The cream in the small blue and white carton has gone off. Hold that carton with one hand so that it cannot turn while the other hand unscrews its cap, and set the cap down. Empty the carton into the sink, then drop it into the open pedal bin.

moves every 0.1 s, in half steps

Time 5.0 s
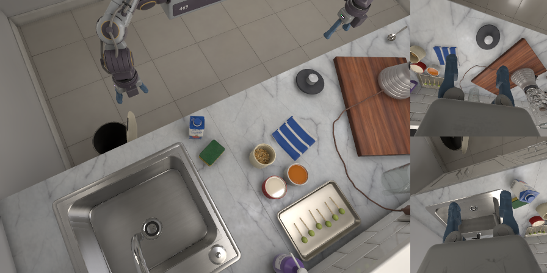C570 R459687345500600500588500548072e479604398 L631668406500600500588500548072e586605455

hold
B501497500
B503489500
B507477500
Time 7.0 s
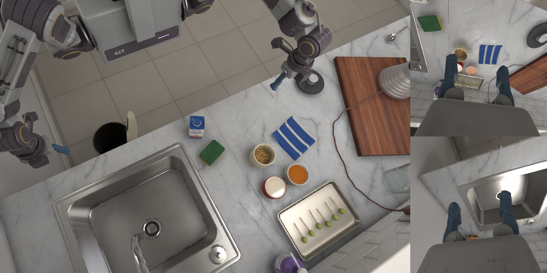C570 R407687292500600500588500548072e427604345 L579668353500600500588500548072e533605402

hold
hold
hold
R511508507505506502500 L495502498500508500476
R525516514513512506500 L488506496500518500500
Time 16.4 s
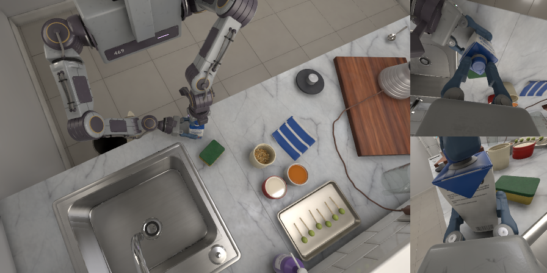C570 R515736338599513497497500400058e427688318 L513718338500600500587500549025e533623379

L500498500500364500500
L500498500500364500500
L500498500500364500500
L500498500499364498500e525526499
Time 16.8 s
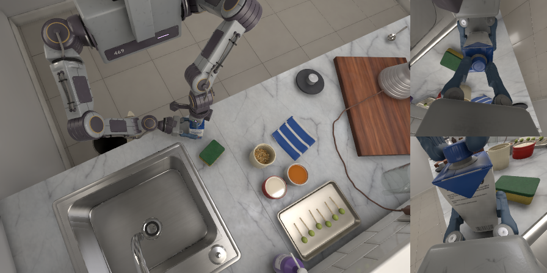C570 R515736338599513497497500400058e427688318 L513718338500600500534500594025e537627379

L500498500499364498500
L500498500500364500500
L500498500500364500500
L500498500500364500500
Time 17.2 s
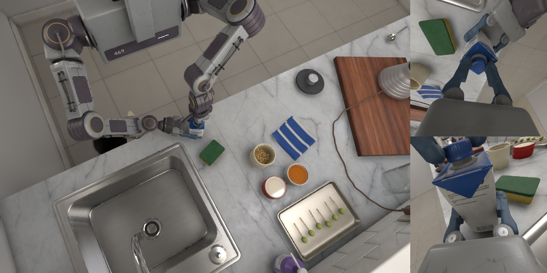C570 R515736338599513497497500400058e427688318 L513718338500600500445500584025e541632378

L500498500500364500500
L500498500500364500500
L500498500500370500500
L500498500500392500500
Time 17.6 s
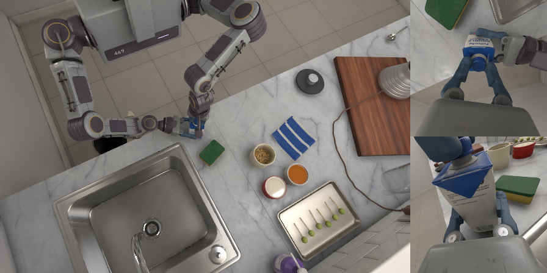C570 R515736338599514497497500400058e427688317 L513717338500600500402500518025e543635378

L500500500499422498500
L500496500499454498500
L500490500
L500484500
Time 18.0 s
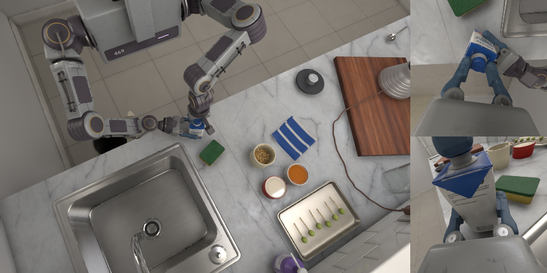C570 R515736338599514497497500400058e427688317 L513717338501600500402501482025e544636378

L500480500
L500484500
hold
hold
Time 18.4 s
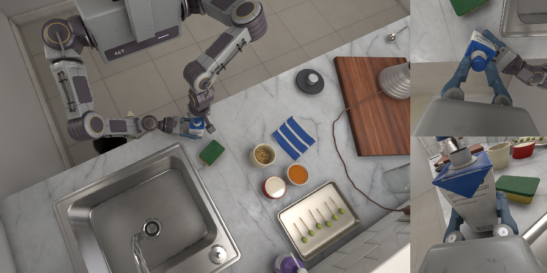C570 R515736338599514497497500400058e427688317 L513714338501600500402501481025e544635379

hold
L522492502500502500500
L548486508500506500500
L584488513500508500500
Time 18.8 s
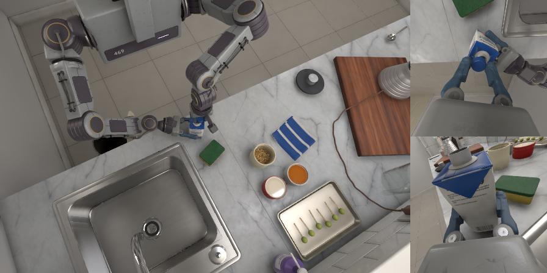C570 R515736338599514497497500400058e427688317 L517713338501600500402500483025e546634381

L608496519500512500500
R497492497 L622518522500512500500
R490484491 L622540524500514500500
R481470479 L614566523500514500500
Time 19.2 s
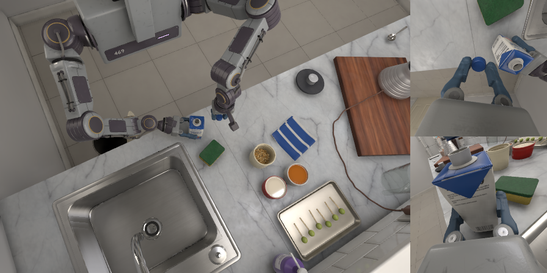C570 R514735337599514497497500400058e426687317 L536715342500600500401500490025e555635389

R473462469 L603584523500514500500
R465452447500508500500 L588600523499514498500e535560514
R458448428500516500500 L575608519499514498500
R453450411499522498500 L557604515499512498500
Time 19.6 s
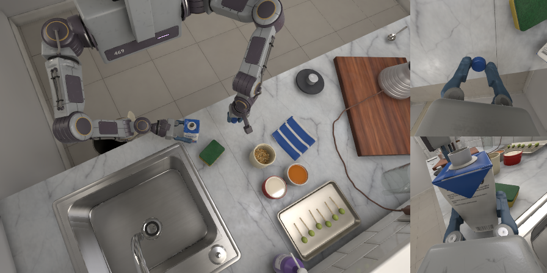C570 R509728329599514493493500400058e420679313 L552731346499600500400499499025e561644392

R452456401500524496500 L542594510499510498500
R453466394500524494500 L526578507
R454474389499524492500 L515564505
R455484387497524493500 L507546502
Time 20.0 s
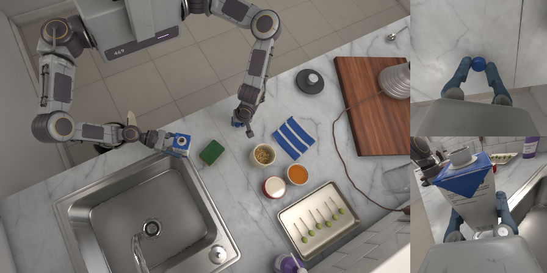C570 R500721311597511479479500402058e410673311 L558746347500600501400500503025e562653391

R455492387498524494500 L503532501
R457498386498522494500 L500518500
R457504386498522494500 L500508500500500500519
R457512386494522496500
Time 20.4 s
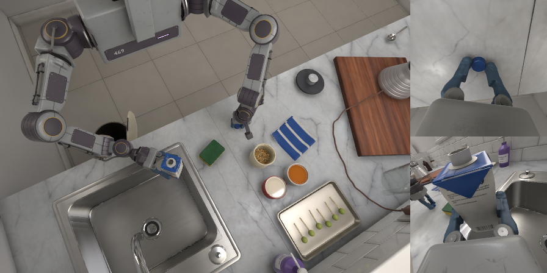C570 R493721291594507467466500406058e404673311 L559750347500600500400500503025e562655390

R457518386490522497500
R456524388482520503500
R457528392474520505500
R461534402467518510500
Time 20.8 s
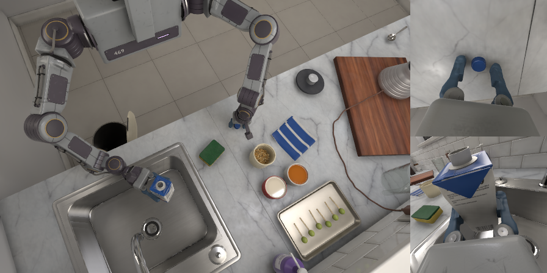C570 R485724272589504455456492411058e404678312 L559750348500600500400500503044e562655390

R466534415466518513500
R474526437471514513500
R483518460478510510500
R490510480
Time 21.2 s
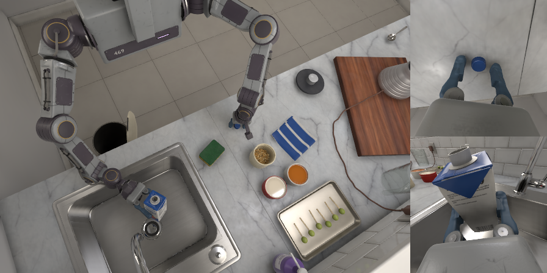C570 R480729259585501447450473418058e407685314 L559750348500600500400500503044e562655390

hold
R499502498
hold
hold
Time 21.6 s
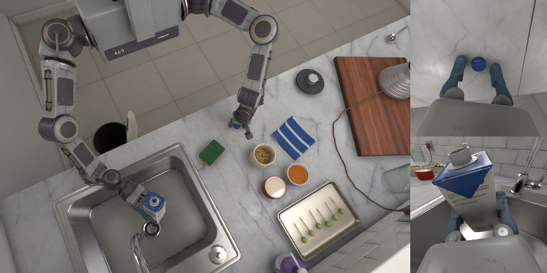C570 R480730258584501447449471419058e408686315 L559750348500600500400500503044e562655390

hold
hold
R500502500476500515500 L500484500
R499502498454500530500 L500464500
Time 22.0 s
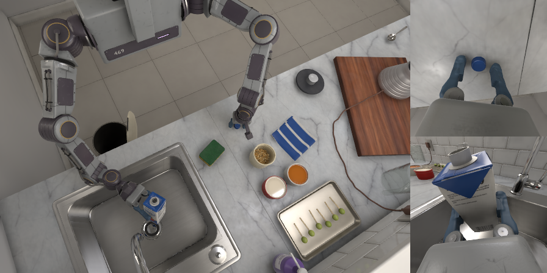C570 R480730258584501446450467420058e408686315 L559749348500600500400500503044e562655390

R499500498438500540500 L501436497
R500498500435500542500 L501416497500500500528
R500498500433498543500 L502404499
R500500500433498543500 L501402502
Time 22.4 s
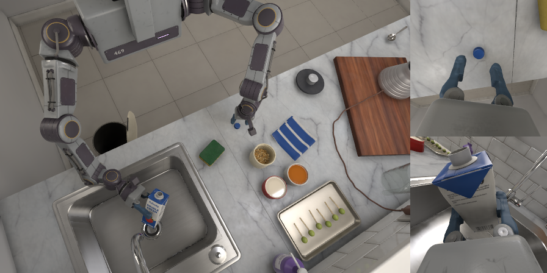C570 R479730258584501446463429441058e410685314 L559736347500600500400500503045e563647394

R502500499435498542500 L501400502
R499498498435500542500 L500404500
R500498500435500542500 L499416498
R500498500435498542500 L500436500
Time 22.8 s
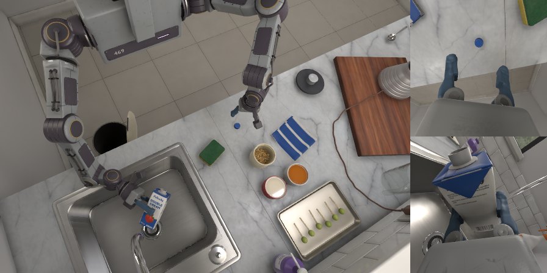C570 R480730258584501446485404475058e413684314 L559720347500600500400500503072e562637398

R500500500436498541500 L500462500
R502500499440498540500
R502500499441500537500
R500500500443500536500
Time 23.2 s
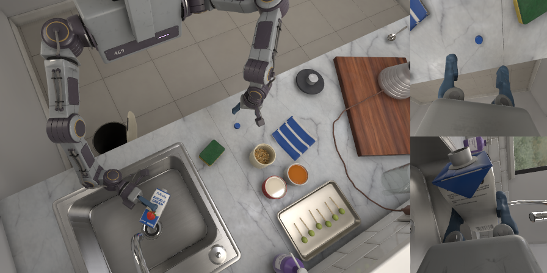C570 R480730258584501446509401512058e415683314 L559715347500600500400500503072e562635398

R500500500443500536500 L500500500
R500500500445500536500
R500498500445498536500
R500498500445498536500
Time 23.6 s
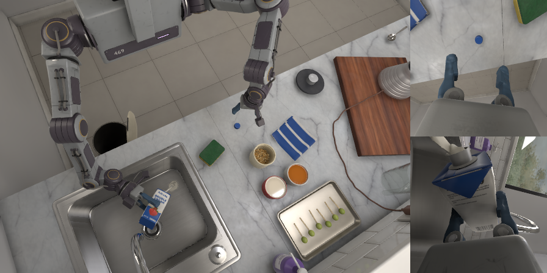C570 R480730258584501446529415544058e417682313 L559715347500600500400500503072e562635398

R500498500443498536500
R500500500443500536500
R502500499443500536500
R500500500443500536500
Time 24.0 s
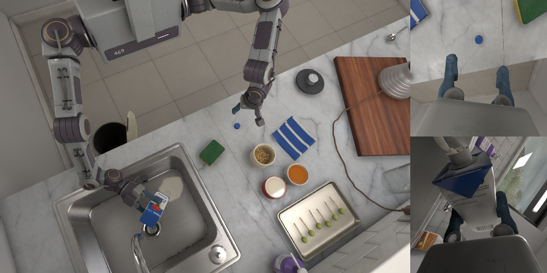C570 R480730258584501446545443569058e419681313 L559715347500600500400500503072e562635398

R500500500443498536500
R500500500443498536500
R500498500444500534500
R502498499446500533500
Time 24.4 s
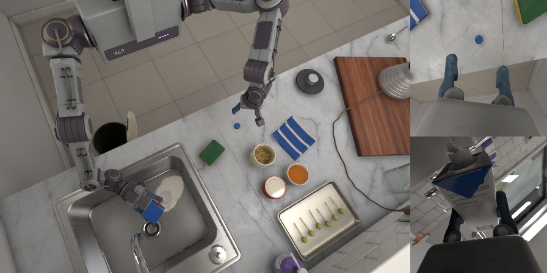C570 R479730258584501446553481583058e422681314 L559715347500600500400500503072e562635398

R502500499464500522500
R500500500482500513500
R500500500
hold
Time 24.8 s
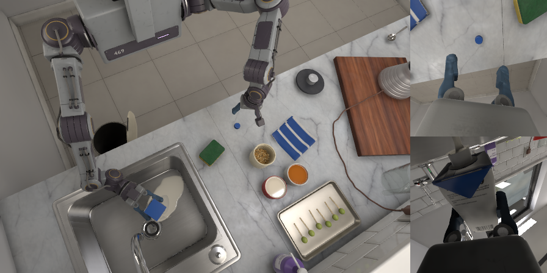C570 R480730258584501446554500584057e423680314 L559715347500600500400500503072e562635398

hold
hold
hold
hold
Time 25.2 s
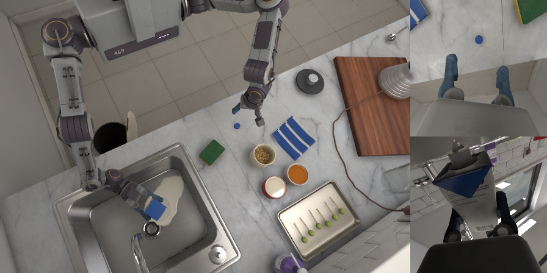C570 R480730258584501446554500584057e423680314 L559715347500600500400500503072e562635398

hold
hold
hold
hold
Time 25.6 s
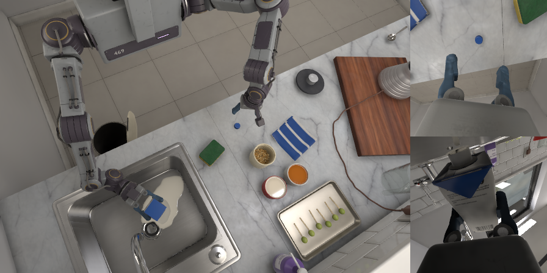C570 R480730258584501446554500584057e423680314 L559715347500600500400500503072e562635398

hold
hold
hold
hold
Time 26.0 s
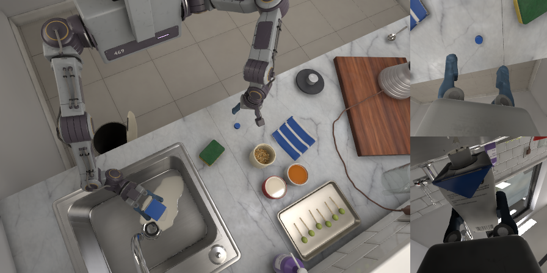C570 R480730258584501446554500584057e423680314 L559715347500600500400500503072e562635398

hold
hold
hold
hold
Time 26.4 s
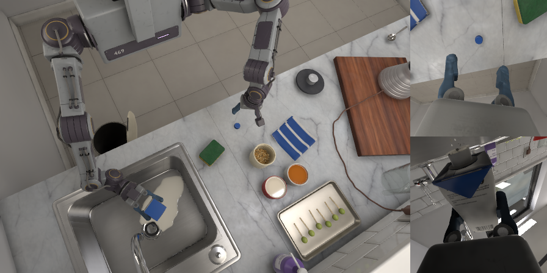C570 R480730258584501446554500584057e423680314 L559715347500600500400500503072e562635398

hold
hold
hold
hold
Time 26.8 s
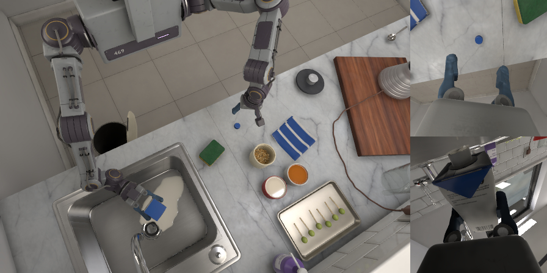C570 R480730258584501446554500584057e423680314 L559715347500600500400500503072e562635398

hold
hold
hold
hold
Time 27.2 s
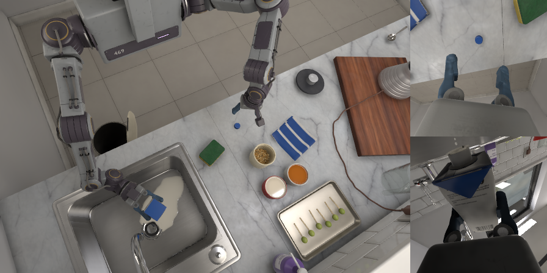C570 R480730258584501446554500584057e423680314 L559715347500600500400500503072e562635398

hold
hold
hold
hold
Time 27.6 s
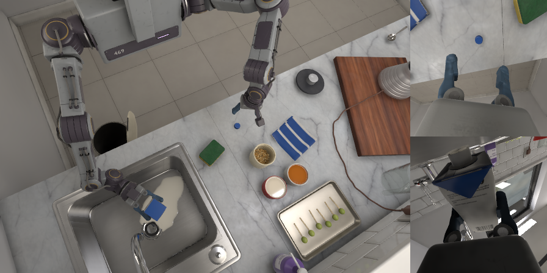C570 R480730258584501446554500584057e423680314 L559715347500600500400500503072e562635398

hold
hold
hold
hold
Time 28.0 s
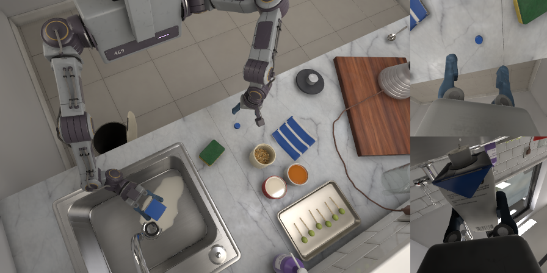C570 R480730258584501446554500584057e423680314 L559715347500600500400500503072e562635398

hold
hold
hold
hold
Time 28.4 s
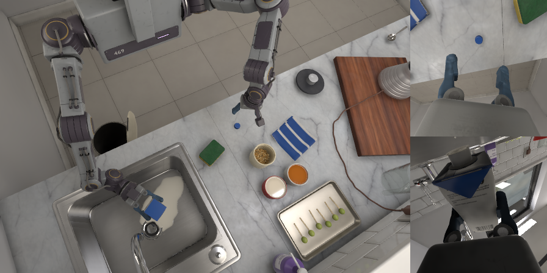C570 R480730258584501446554500584057e423680314 L559715347500600500400500503072e562635398

hold
hold
hold
hold
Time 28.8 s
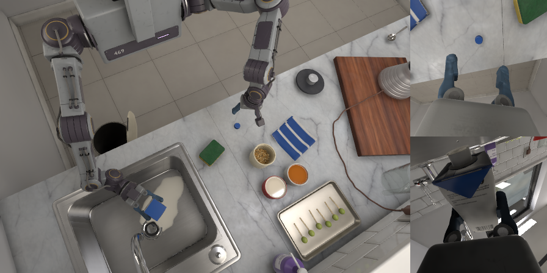C570 R480730258584501446554500584057e423680314 L559715347500600500400500503072e562635398

hold
hold
hold
hold
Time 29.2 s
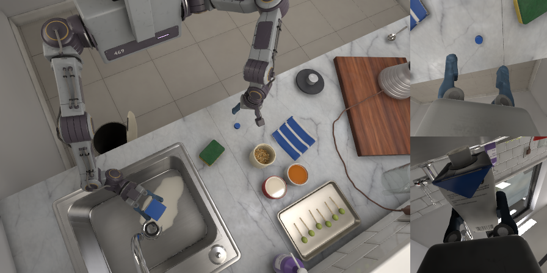C570 R480730258584501446554500584057e423680314 L559715347500600500400500503072e562635398

hold
hold
hold
hold
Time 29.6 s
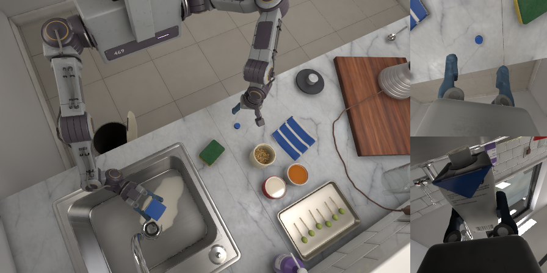C570 R480730258584501446554500584057e423680314 L559715347500600500400500503072e562635398

hold
hold
hold
hold
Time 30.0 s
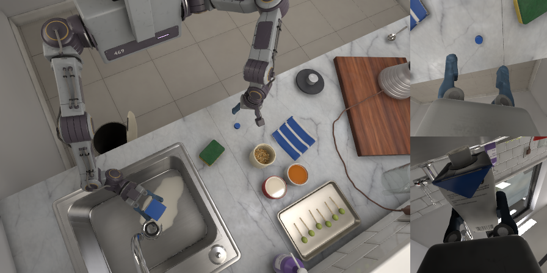C570 R480730258584501446554500584057e423680314 L559715347500600500400500503072e562635398

hold
hold
hold
hold
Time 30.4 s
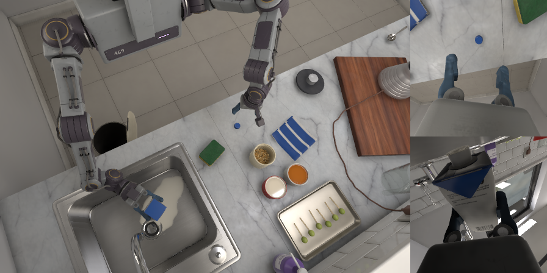C570 R480730258584501446554500584057e423680314 L559715347500600500400500503072e562635398

hold
hold
R500500500536500476500
R500500500572500454500
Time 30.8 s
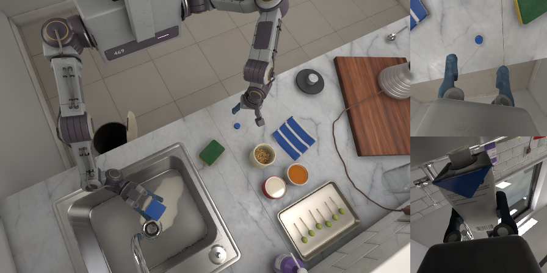C570 R480730258584501446554494584057e423680314 L559715347500600500400500503072e562635398

R498500501597502435500
R497500499607502432500
R500500500608502429500
R500500500608500429500
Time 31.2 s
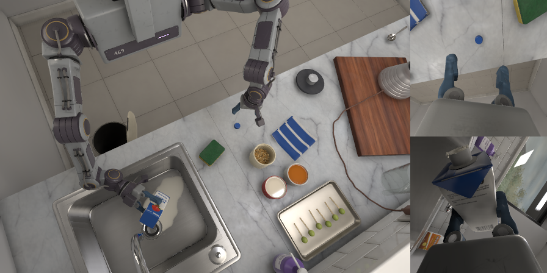C570 R480730258584501446539429559057e419682313 L559715347500600500400500503072e562635398

R500500500608502429500
R500500500609502431500
R500498500609502431500
R498500501608500429500
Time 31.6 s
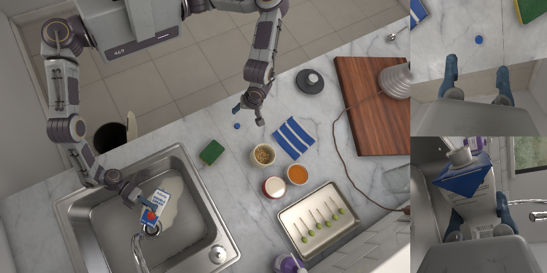C570 R480730258584501446501400499057e414683314 L559715347500600500400500503072e562635398

R498500501608500429500
R500500500608502429500
R499500498609502431500
R498498501605502433500
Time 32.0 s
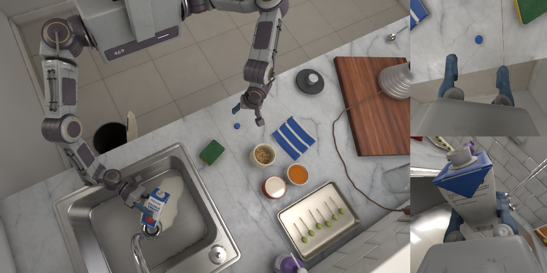C570 R480730258584501446463429440057e410685314 L559715347500600500400500503072e562635398

R491490504585502449500
R486482509562502466500
R483472511543502479500
R482472513537502486500
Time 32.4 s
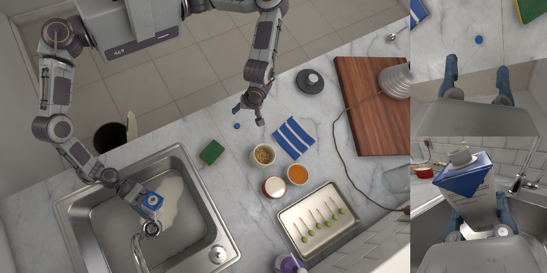C570 R478727259584503446449472419057e405681313 L559715347500600500400500503072e562635398

R480472514536502487500
R480472514534502487500
R483476511528500489500
R488480509522500492500
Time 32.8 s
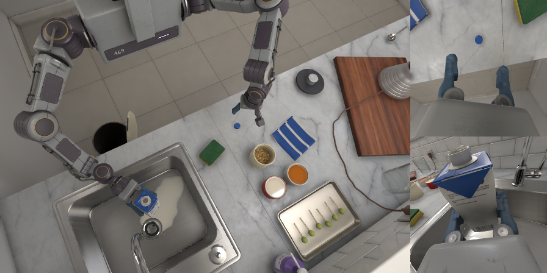C570 R474723262584508446446493416057e398674312 L559715347500600500400500503072e562635398

R493490505513500495500
hold
R498498501502500499500
hold
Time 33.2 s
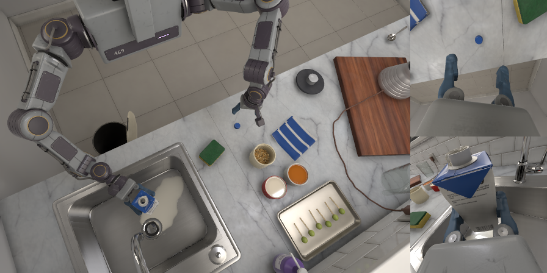C570 R473721262584509446446499416057e396672312 L559715347500600500400500503072e562635398

R500500500
hold
B495500499
B486500497
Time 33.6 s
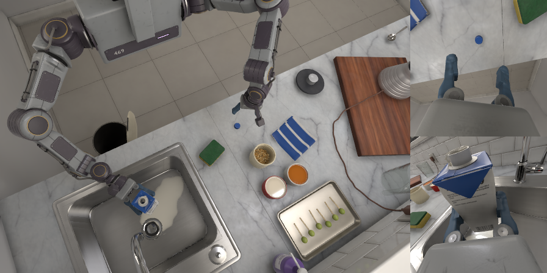C570 R473721262584510446446500416057e395672313 L559715347500600500400500503072e561635399

B475499495
B465498493
B456497492
B448497490
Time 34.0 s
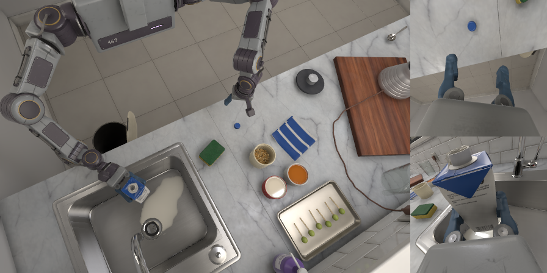C570 R463721274583510445445499417057e386672326 L550715358500600500400500505072e553635409

B442497489
B437497488
B434497487
B434497487
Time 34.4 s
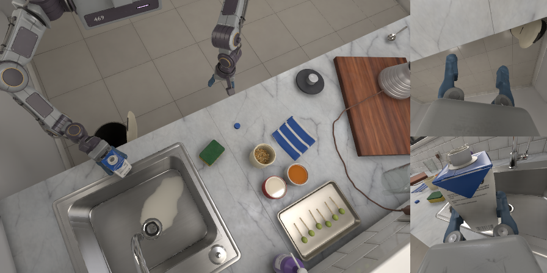C570 R444721298581510442442500419057e369672352 L534715378500600500400500509072e539635429

B435497487
B437497488
B441497489
B447497490
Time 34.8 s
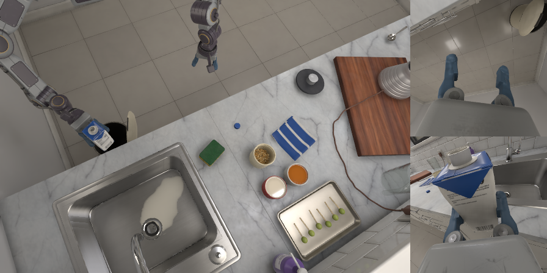C570 R425722323578510439439500421057e353672379 L518715399500600500401500512072e526635449

B454498491
B463498493
B473498495
B483499496
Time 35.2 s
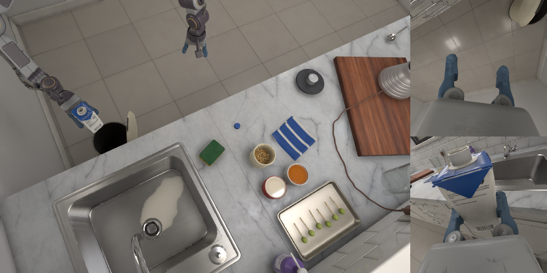C570 R414722338577510437437500423057e343672396 L509715413500600500401500515072e518635462

hold
hold
hold
hold
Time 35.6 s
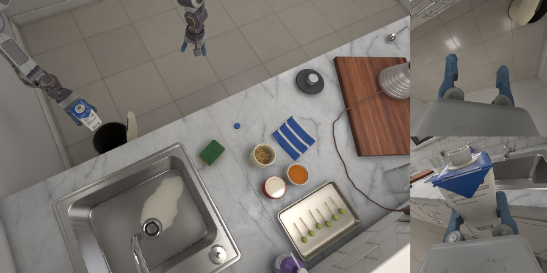C570 R413721339577510437436499423057e342672398 L509715413500600500401500515072e517635464

hold
hold
hold
R500502500 L500502500
